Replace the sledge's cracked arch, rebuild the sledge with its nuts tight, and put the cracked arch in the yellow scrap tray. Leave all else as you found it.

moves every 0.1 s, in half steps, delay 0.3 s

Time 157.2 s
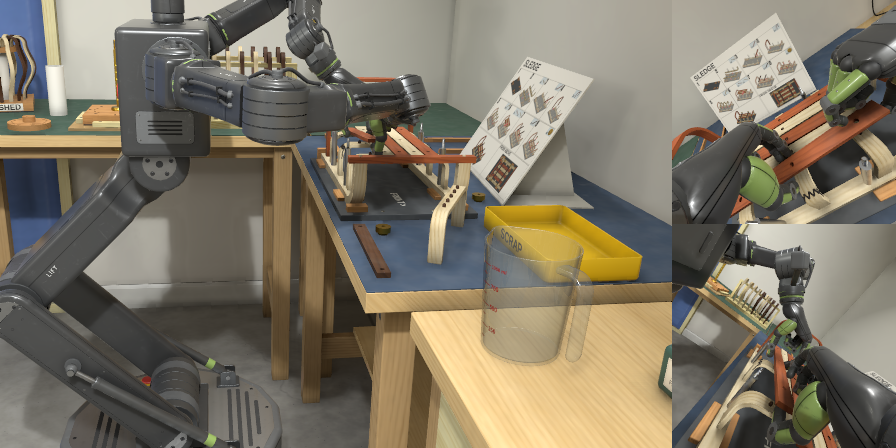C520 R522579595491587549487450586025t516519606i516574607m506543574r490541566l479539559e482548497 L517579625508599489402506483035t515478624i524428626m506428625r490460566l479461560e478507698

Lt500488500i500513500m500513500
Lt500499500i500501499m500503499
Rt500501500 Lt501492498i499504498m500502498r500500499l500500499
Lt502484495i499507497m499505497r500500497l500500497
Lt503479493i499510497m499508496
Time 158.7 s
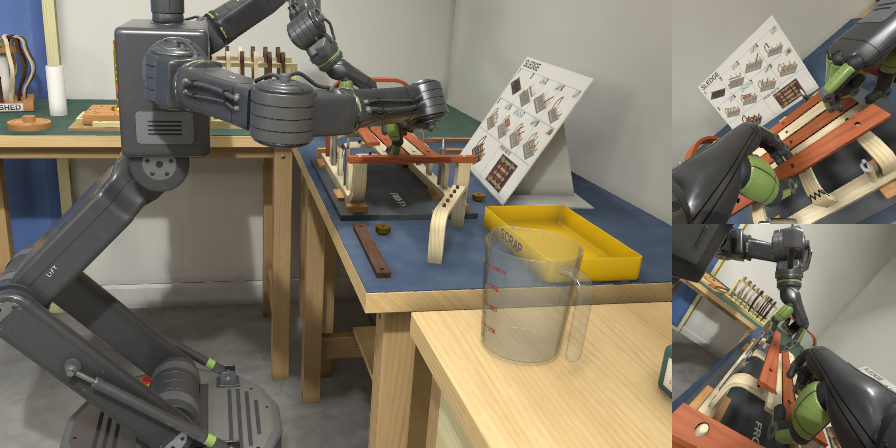C520 R530580592491586550486449585024t516519606i516574607m506543574r490541566l479539559e484549500 L517575624506600501402506484021t515472624i524436626m506436625r491460559l479460553e477503692

hold
Lr500499499l500499499
L499500502
hold
hold
hold
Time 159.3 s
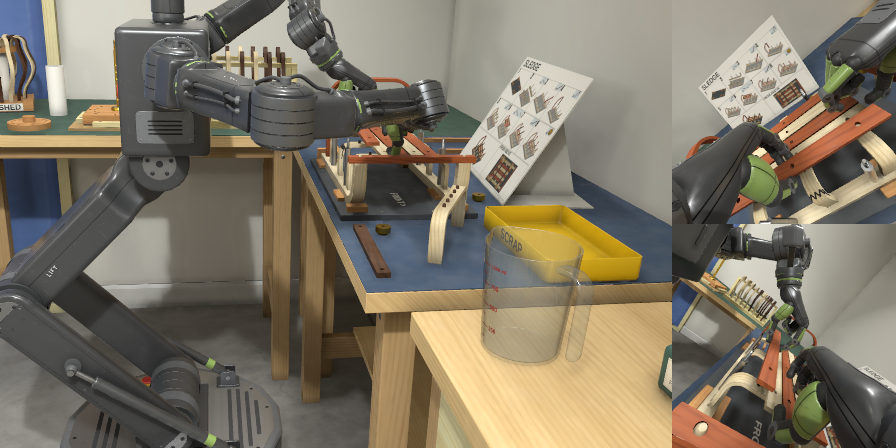C520 R530581593491586550486450585024t516519606i516574607m506543574r490541566l479539559e484550500 L517575624506600501402506484021t515472624i524436626m506436625r490458556l478458551e477502692

R497500501 L503470492500514500500
R497504501 L510438485500528500500
R499506502 L511414488500540500500
R498506503 L507406500497548501500e468492551
R498506503 L505408528497550501500
R498506503 L500418556500548500500
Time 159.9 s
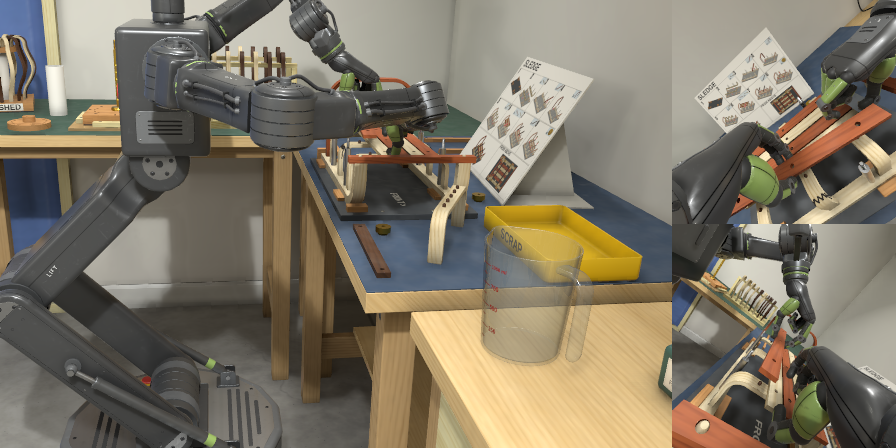C520 R530581592491586550486449585024t516519606i516574607m506543574r490541566l479539559e484550500 L519567622506600500400506497021t515472624i524436626m506436625r490458556l478458551e474501696

R499506502 L494442586500544500500
R499504502 L491468605500540500500
R497504501 L488486616500536500500e440558595
R497506501 L486494619499532502500e435558584
R497506501 L485500618499532502500e437560571
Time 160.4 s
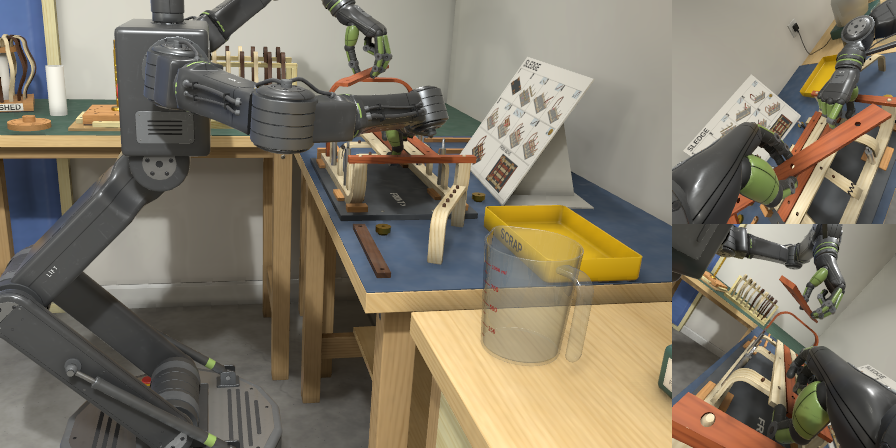C520 R530584593491586550486450585024t516519606i516574607m506543574r490541566l479539559e485551500 L519547636504600497408505540021t515472624i524436626m506436625r490458556l478458551e462508720

R499506502 L485504618502532501500e442558557
R499506502e502512504 L488512620502530501500e444554546
R498506499e502518504 L490520617502530501500
R498506499 L493534612500530500500
R497506501 L497548607500528500500t501481495m500507498r500499500
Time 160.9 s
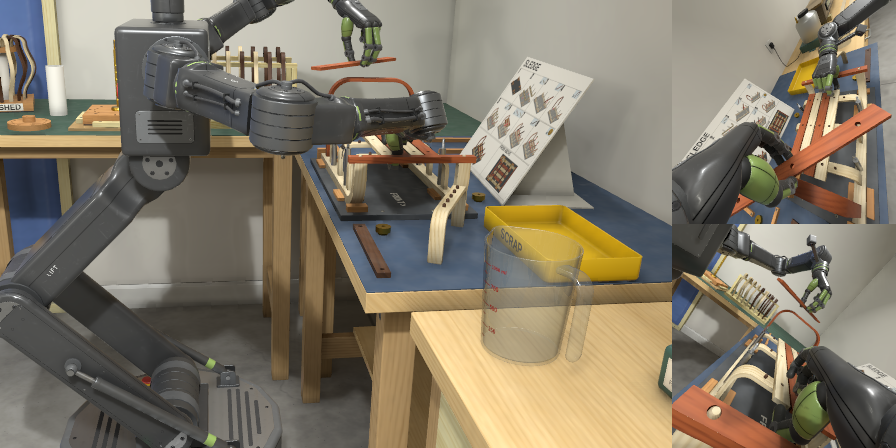C520 R530585593491586550486450585024t516519606i516574607m506543574r490541566l479539559e484552500 L516546665503600496423505563021t515472624i524436626m506436625r490458556l478458551e448521736

L500558607502528501500
R498502503 L502562603502528501500
R498500503 L501564600502526501500
R498500503499500502500 L501564598503526499500e499518502
R498498503 L500566599503526499500e513516499
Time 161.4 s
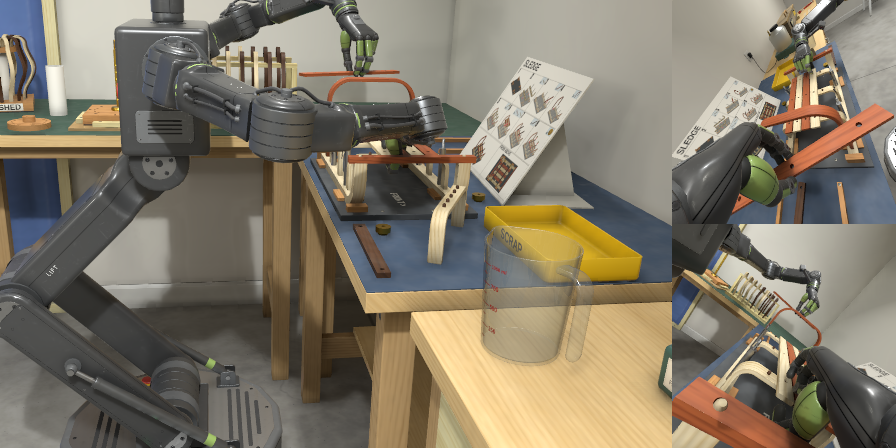C520 R530587593491586550486450585024t516519606i516574607m506543574r490541566l479539559e484554500 L515559698500600495444504583021t514471624i524436626m507435626r490457556l478458551e437536744

R497496505 L501568598502526501500e523514494
R497496505 L502570596500526500500
R498500503 L500570595503526499500
R498498503 L500574588503524499500
R498498503 L501578576502520501500
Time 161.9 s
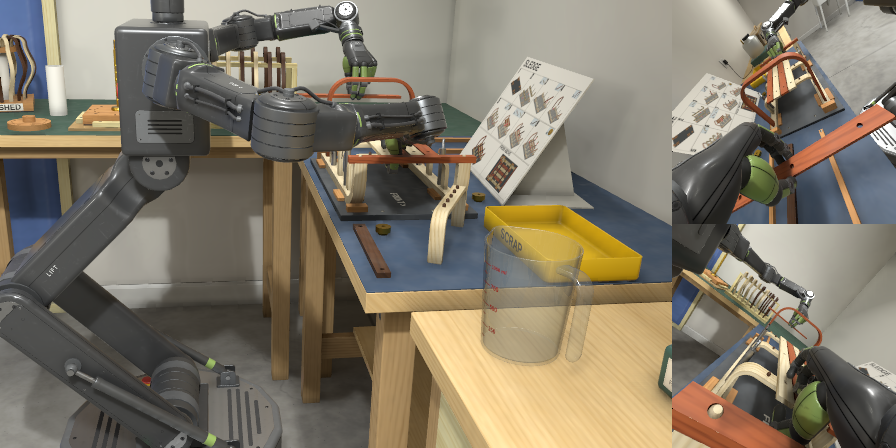C520 R530588594491587549487450586024t516519606i516574607m506543574r490541566l479539559e485555501 L516578726498600495466504594021t514471624i524436626m507435626r490457556l478458551e440541743

R498498503 L499574550502514501500
R498498503 L499564526503508499500
R495498504 L499546509
R496498502 L499532502t503482494m499509497
R497498501 L498514499
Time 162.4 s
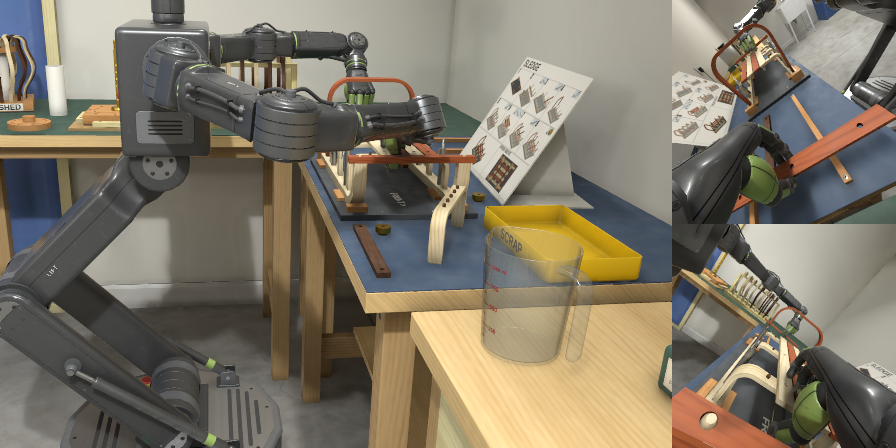C520 R530588596491587549487450586024t516519606i516574607m506543574r490541566l479539559e486555501 L516599745496600495483504598021t514471624i524436626m507435626r490457556l478458551e453549738

hold
hold
hold
hold
R499498497 L498498496
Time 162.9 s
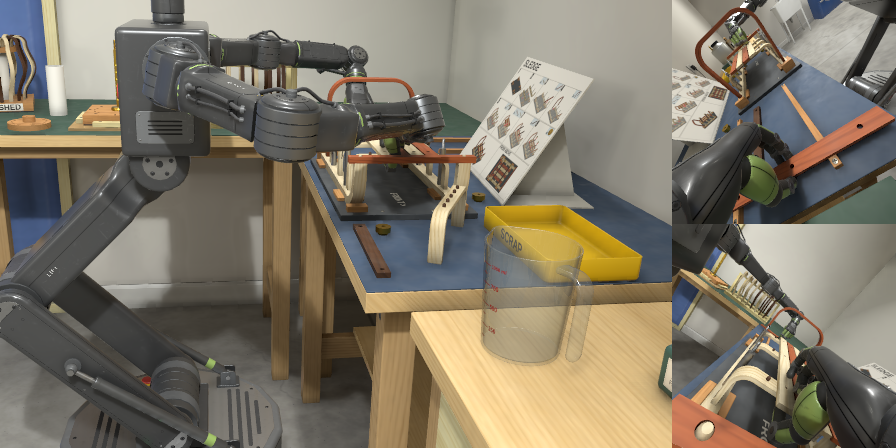C520 R530588597491587549487450586024t516519606i516574607m506543574r490541566l479539559e486555501 L516605746497600496484504599021t514472624i524436626m506435626r490457556l478458551e454551737

hold
R499498497 L498498496
hold
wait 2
R498496499 Lt502490498i499505499m500504499
Lt501500500i500501500m500501500
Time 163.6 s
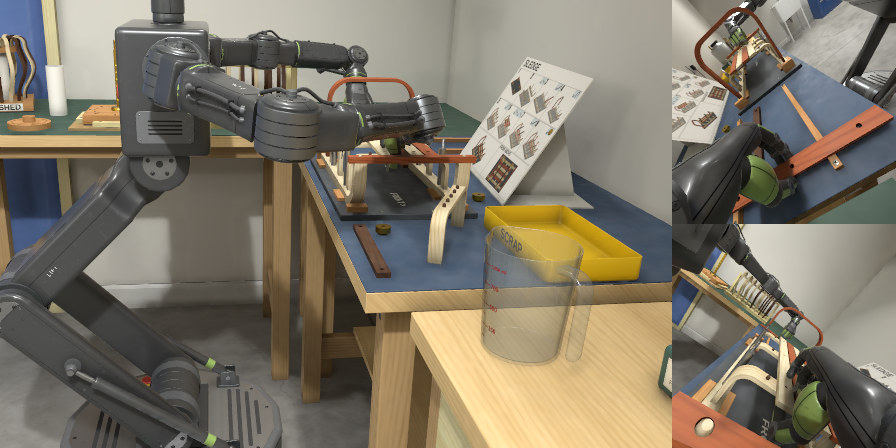C520 R530588596491587549487450586024t516519606i516574607m506543574r490541566l479539559e486555501 L516605746497600496484503599021t514472624i524436626m506436626r490457556l478458551e453551737

R498494499 Lt500502500i500498500m500498500
R498494499 L498494499t500504500i500496500m500496500
R498492499 L498474499t500506500i500491500m500492500r500501502l500501501
L499448494500498500500i500493500r500502504l501502505e497474505
R497494498 L500426476500492500500t501502500i500497500m500497500r500501503l500501503e472466512
R497494498 L500416454500484500500r500501506l501502505e459468521
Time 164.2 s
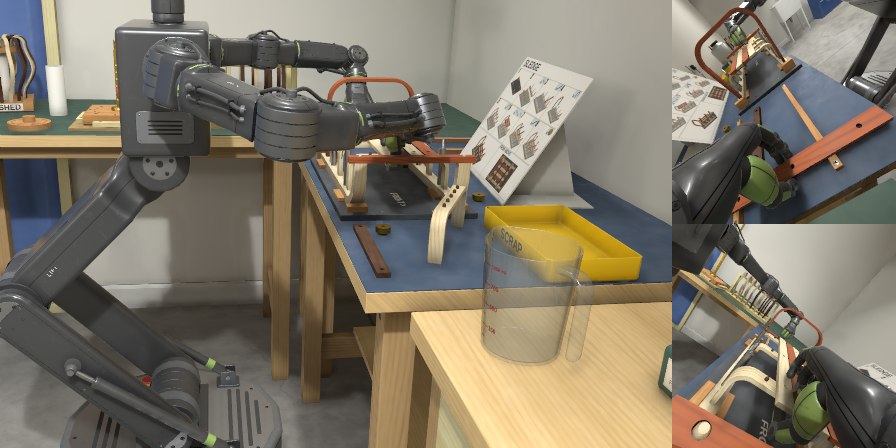C520 R530587596491587549487450586024t516519606i516574607m506543574r490541566l479539559e486555501 L516603746497600496484503599031t514477624i524431626m506431626r490457557l478458551e453550738

R498492499 L502416433499474502500e449470521
L502426419499468502500r500501505l501501504
R498494499 L505432411497466501500r500500502l500500502
R498494499 L506436410497466501500m500500499r500500502
R498494499 L505436409499466502500
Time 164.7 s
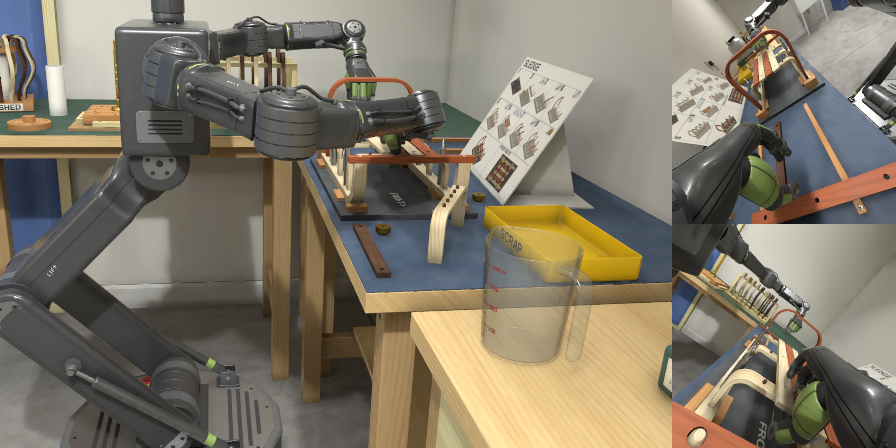C520 R530585596491587549487450586024t516519606i516574607m506543574r490541566l479539559e486554501 L517583732497600496466503594036t515479624i524428626m506428626r490460564l479461558e442541743

R498494499 L503436410497464501500
R498492499 L505438409497464501500e490476500
L503438407497464501500e501468496
R498494499 L503440407496464502500
R498494499 L505440409496464502500
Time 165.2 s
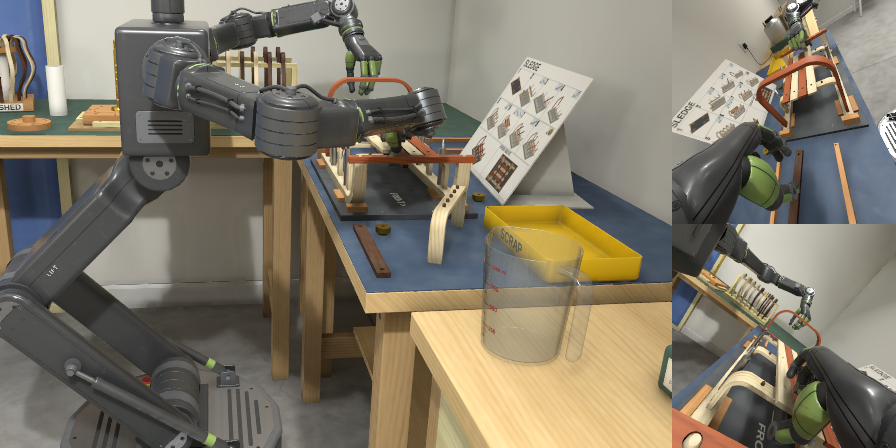C520 R530584597491587549487450586024t516519606i516574607m506543574r490541566l479539559e486553501 L519566708498600494438503578036t515479624i524428626m506428625r490460566l479461559e436537744

R498492499 L506442407497464501500
R498494499 L504450406497464501500
R498494499 L504460399497464501500
R498494499 L505472397497464501500e544444465
R498492499 L506490395497464501500
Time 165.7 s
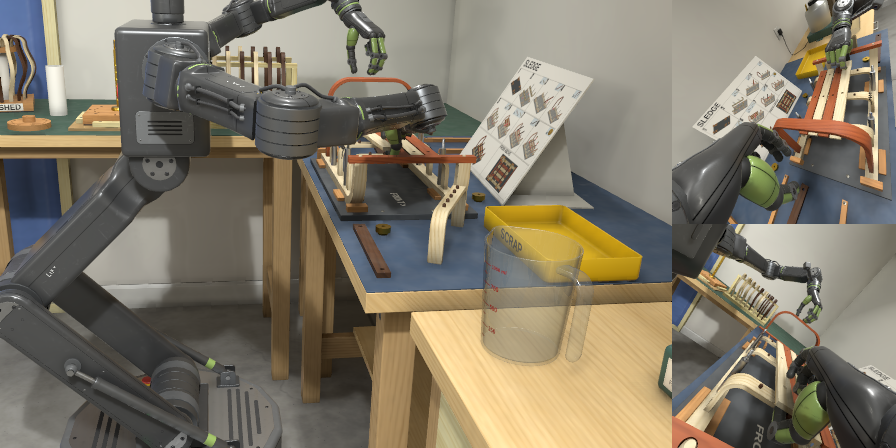C520 R530583597491587549487450586024t516519606i516574607m506543574r490541566l479539559e486553501 L521551683500600492415504553036t515479624i524428626m506428625r490460566l479461559e442527740

R497492501 L505506394497462501500
R497492501 L505530401497464501500
R499492502 L503550407496464499500
R499492502 L502562412496466499500e564472432
R499492502 L502566416498466499500
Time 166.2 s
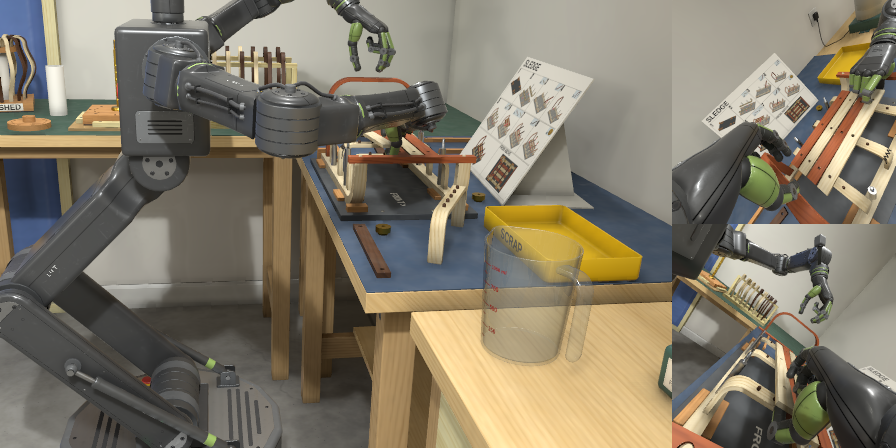C520 R530582596491587549487450586024t516519606i516574607m506543574r490541566l479539559e486553501 L523551654502600491403504522036t515479624i524428626m506428625r490460566l479461559e456514728

R497490501 L501566421498468499500
R497492501 L500566425496470499500
R497492501 L500552440497474498500
R498492503 L499536458498482499500
L499516480498490499500
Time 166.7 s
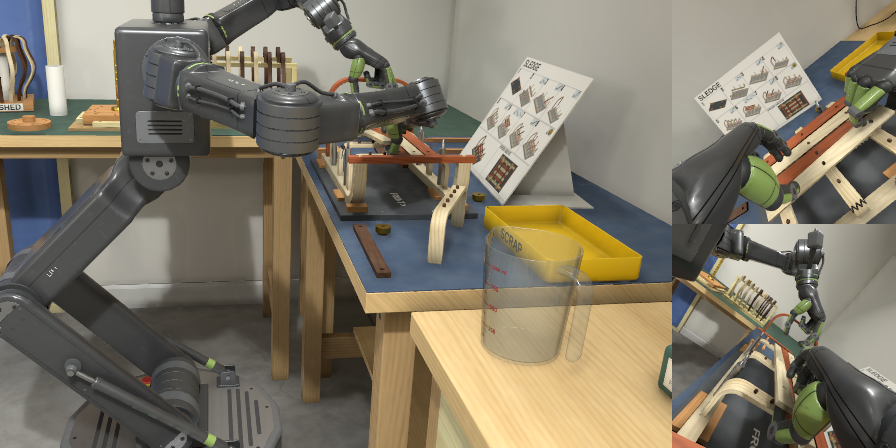C520 R530580596491586549487450585024t516519606i516574607m506543574r490541566l479539559e486552501 L524567633506599490400505494036t515479624i524428626m506428625r490460566l479461559e470509712

L498502496
hold
R497498501
hold
hold
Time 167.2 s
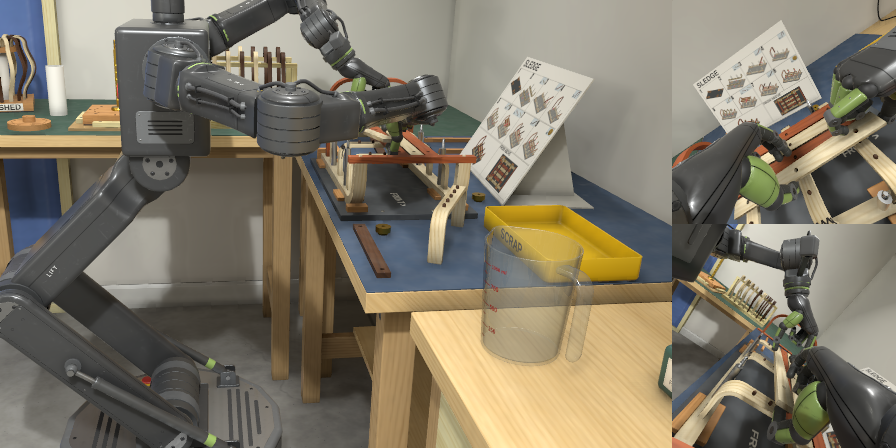C520 R530579597491587549487450585024t516519606i516574607m506543574r490541566l479539559e486552502 L524574625508599489402506483036t515479624i524428626m506428625r490460566l479461559e479511700

L498498503
hold
hold
L498498503
hold
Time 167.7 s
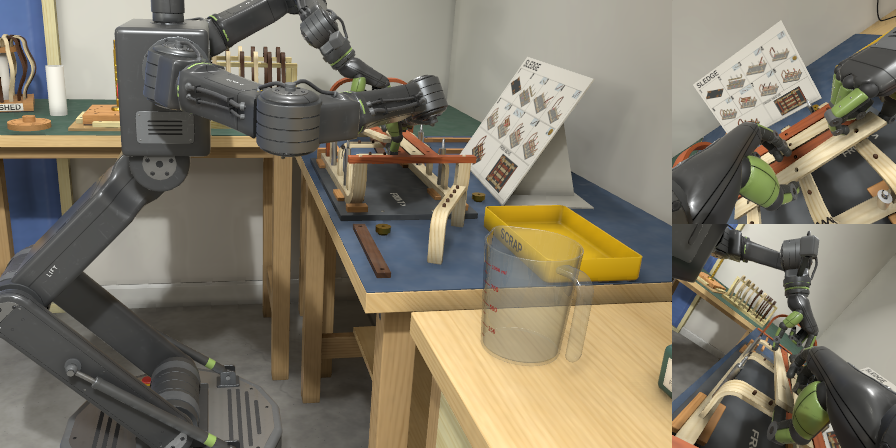C520 R530579596491586549487450585024t516519606i516574607m506543574r490541566l479539559e486552501 L524574626508599489402506483036t515479624i524428626m506428625r490460566l479461559e479511700

hold
L498510503
L498520506e503506499
L499524504
L499520502
L497512501
hold
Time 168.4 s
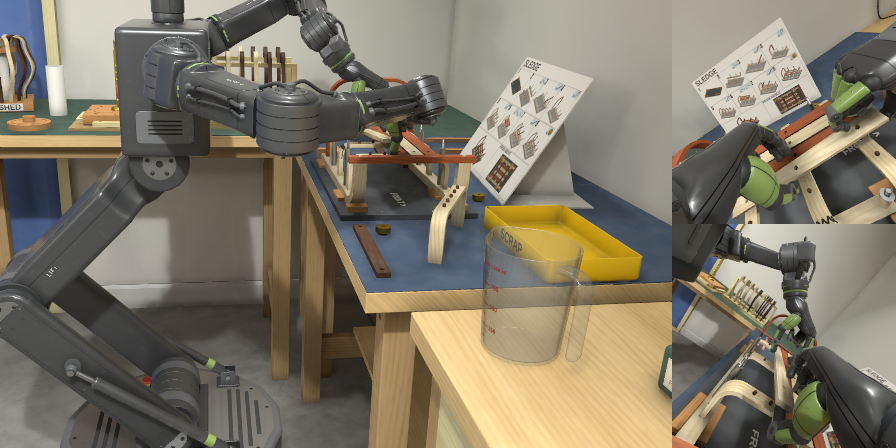C520 R530579596491586549487450585024t516519606i516574607m506543574r490541566l479539559e486552501 L525577626508599490402506483036t515479624i524428626m506428625r490460566l479461559e479512700

hold
Lt500494500i500508499m500505500
L498498503t500488500i500514499m500511500
Lt500488500i500513500m500511500
Lt500497500i499500500m500505500
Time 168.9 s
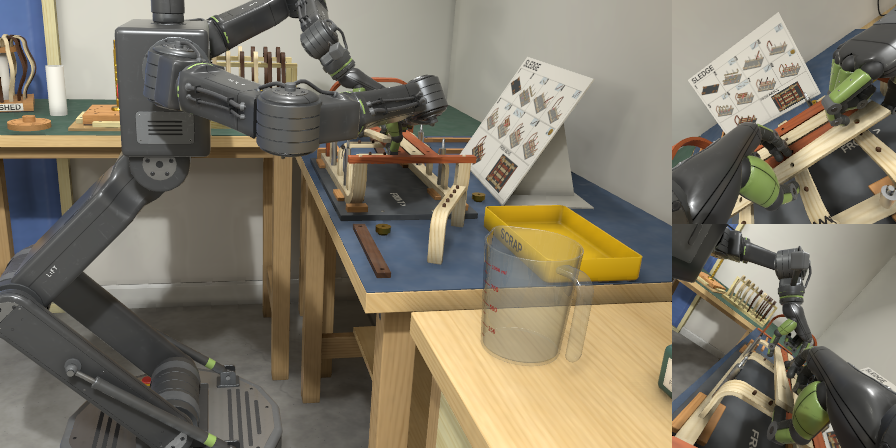C520 R530579596491586549487450585024t516519606i516574607m506543574r490541566l479539559e486552501 L525579626508599489402506483033t515477624i524430626m506429625r490460566l479461559e480513700

Lt500492497i499502498m500499499r500500499
Lt501485495i498506497m500502497r500500497l500500498
Lt502481494i499509497m500506497l501500497
R500498500 L497496501t501484495i499510497r500500497
R509500494 L497488501502500501500t501483495i499512497m499509497r500500497l501499497
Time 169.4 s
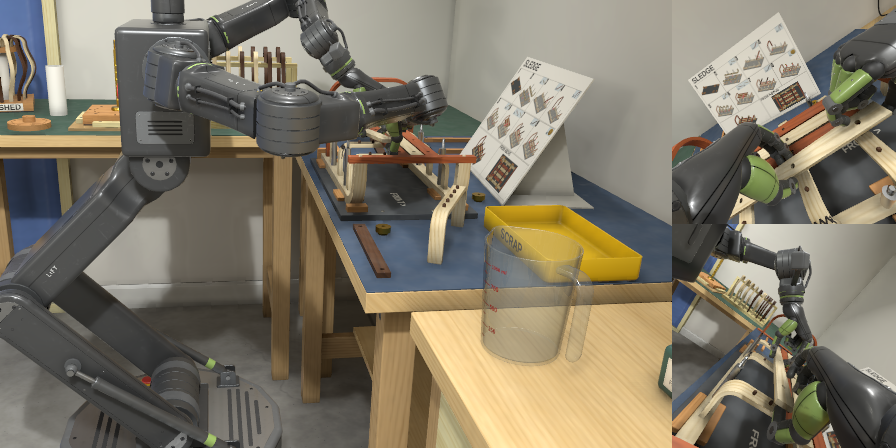C520 R530579596491586549487450585024t517519606i516574607m506543574r490541566l479539559e486552501 L525579626508599489402506483023t515472625i524435626m506434625r490460566l479461559e480513700

R521504488501500498500 L500478500506500502500r500500497
R532504488e510496510 L499476497514500505500r500500497l500500498
R537502492e518496517 L498478496520500506500m500508497r500500497l500500498
R522498496 L498486499514500505500
Lt503482494r500499498l500499498
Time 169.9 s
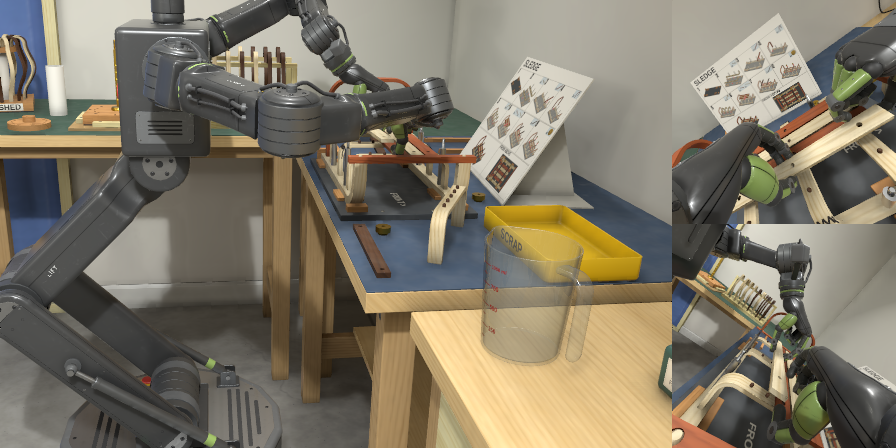C520 R535580594491586550487449585024t517519606i516574607m506543574r490541566l479539559e488552503 L525576626506600495402505483021t515471624i524436626m506435625r490460560l479460554e480511697

R498498503
hold
L499494502498504499500r499499499l500499499
R497500501 L506478495498518499500
R497504501 L514460490500534500500
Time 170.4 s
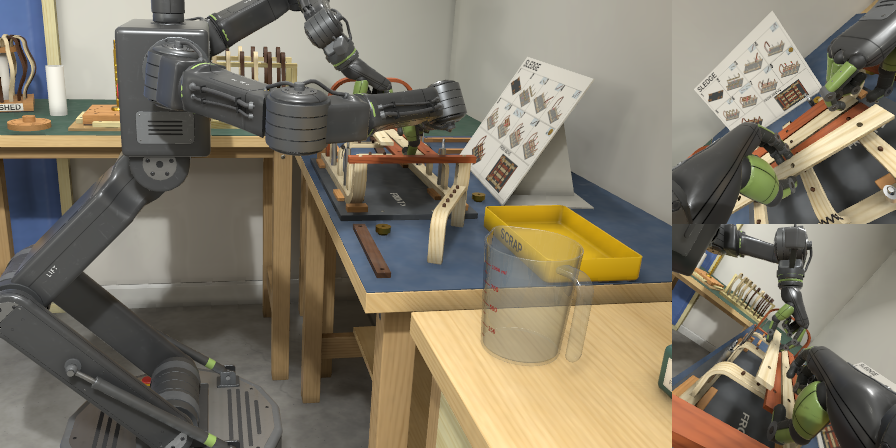C520 R538580594491586550486449585024t517519606i516574607m506543574r490541566l479539559e489552504 L524575626504600501401504483021t515471624i524436626m506435625r491459558l479459552e480509694

R498506503e501514503 L519444494500548500500r500499499e483498535
R498506503e501518503 L519434504500558500500e478502546
R498506503 L520428521498562499500e475512558
R498506503498500499500 L516430540498560499500
R498504503 L509438564498554499500
